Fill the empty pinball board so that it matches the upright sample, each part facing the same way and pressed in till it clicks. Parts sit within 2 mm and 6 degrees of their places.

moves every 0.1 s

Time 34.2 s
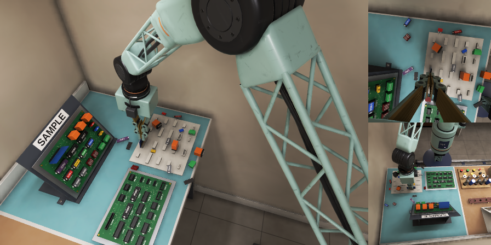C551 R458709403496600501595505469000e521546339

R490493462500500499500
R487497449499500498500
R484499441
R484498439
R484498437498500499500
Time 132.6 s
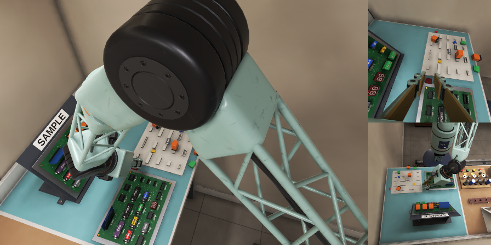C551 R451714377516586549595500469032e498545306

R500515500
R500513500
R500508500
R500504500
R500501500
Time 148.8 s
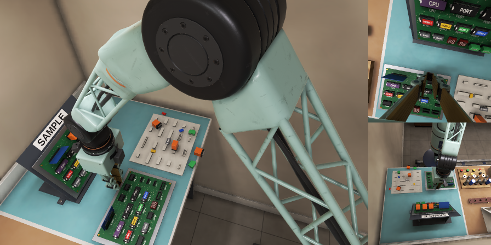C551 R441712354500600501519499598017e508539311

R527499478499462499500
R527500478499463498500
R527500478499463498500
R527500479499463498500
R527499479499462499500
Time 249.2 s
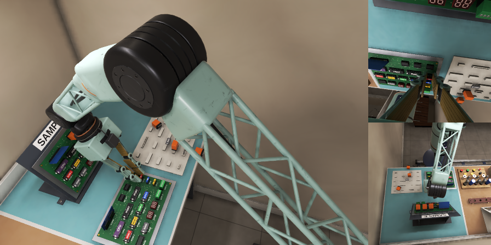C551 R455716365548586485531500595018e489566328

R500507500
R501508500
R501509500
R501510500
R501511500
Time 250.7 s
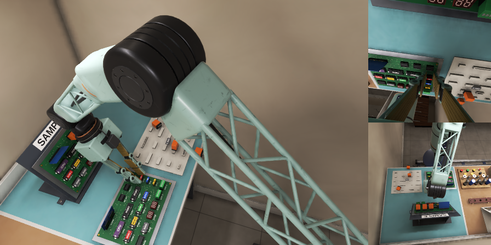C551 R455717365548586484531500595024e489566329

R501489501
R505483503500500499500
R510481506499501497510
R521488512497501494500
R533498519496502491500
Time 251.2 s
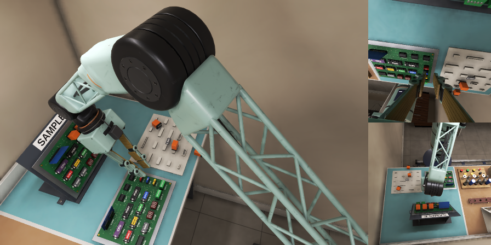C551 R462710368553583482532500595032e492564330

R543504525496502488500
R549505528495502486500
R552505529495502485500
R553506529495502485500
R552505529495502485500
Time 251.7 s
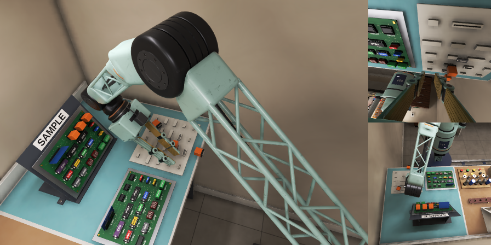C551 R489712383568567472537502593034e495574347

R551506529496501485500
R547506526496501486500
R541505523497501487500
R530504517498500490500
R519503510499499493500
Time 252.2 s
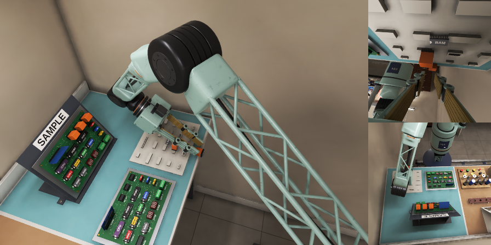C551 R510714394579550465540501591034e500587362

R509501504
hold
R500500499500499499500
hold
hold
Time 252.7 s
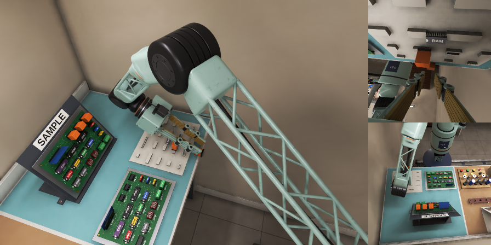C551 R511714395580548466539500592034e499589363

hold
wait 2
R500506501
R500512501
R500515500
R500513500
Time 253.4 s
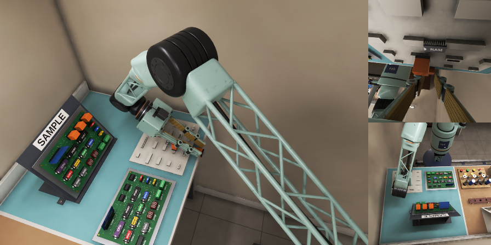C551 R512719395581548465540500592034e498592364

R500509500
R500505500
hold
hold
R500500500500500500489
hold
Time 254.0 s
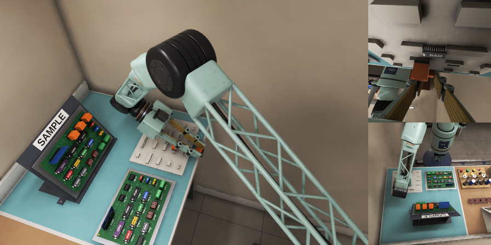C551 R512721395581548466539500592034e498594365

hold
hold
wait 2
R500496500
R500490500500500500490
R500482500
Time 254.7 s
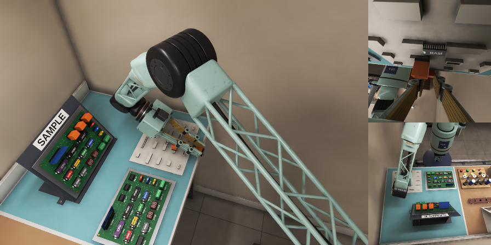C551 R512719395581548466539500592026e498592365

R500474500
R500465500
R500460500
R499458500
R498458499500500500500
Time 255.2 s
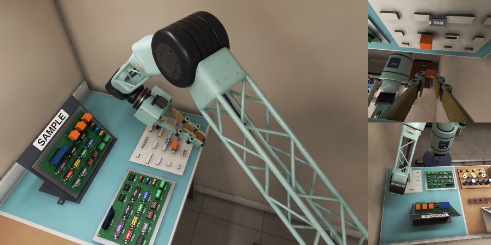C551 R511701395580550466539500592026e503579359

R495458497501500503500
R490458494502500506500
R484464491503500511500
R480471489504500514500
R477480488505501517500
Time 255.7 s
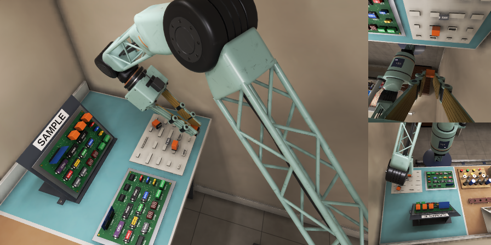C551 R505680392572563470538501592026e511559347

R475487487505501519500
R475492487506500520500
R475495487506500521500
R475496487506500521500
R475497486506501521500
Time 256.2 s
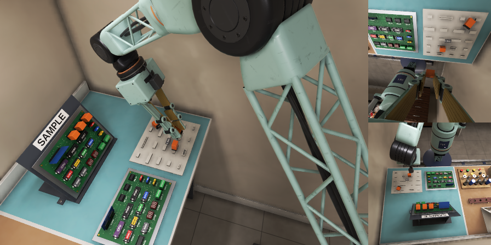C551 R491676385546586479537503593026e523540331

R475497486506500521500
R476497487507500521500
R476497487507500521500
R476497486507500521500
R476497486507499521500
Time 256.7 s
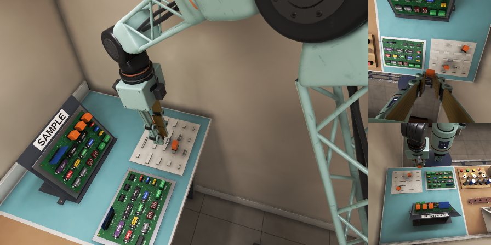C551 R478675377513599492535503594026e537525316

R476498486507499521500
R476501486507499521500
R476505486506500520500
R476511486506500519500
R478516487506499519500
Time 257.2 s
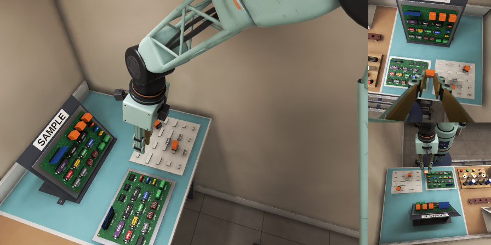C551 R464677369479598505533502594026e547517304

R484516491505499515500
R491513495504500510500
R493512496502500506500
R494511497502500505500
R493512497502499505500
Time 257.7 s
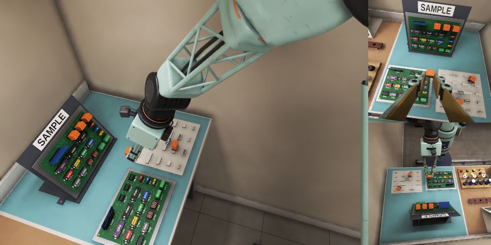C551 R458684366462592512532501595026e547517303

R494511497502500505500
R496512497501500504500
R497511497501500503500
R497512498501500503500
R496512498501500503500
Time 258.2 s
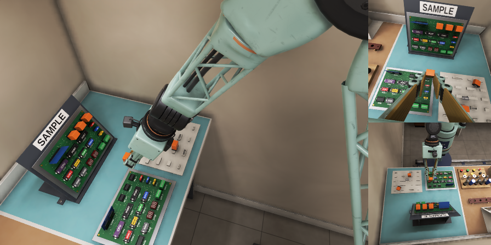C551 R456690365456588515532500595026e543519306

R497512499501500503500
R498517499
R499523500
R499529500
R500530500
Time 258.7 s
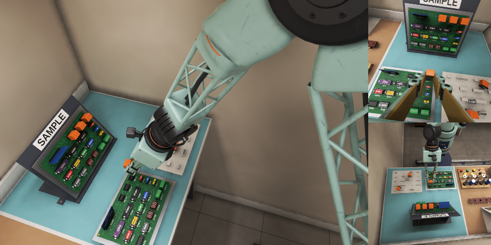C551 R454702364453587515532500595026e536524313

R501528500
R500525500
R500519500
R500512500
R500506500
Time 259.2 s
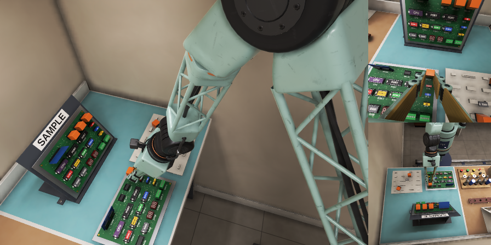C551 R454714364453587516532500595026e528531320

hold
hold
hold
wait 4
R500501499
R500502498
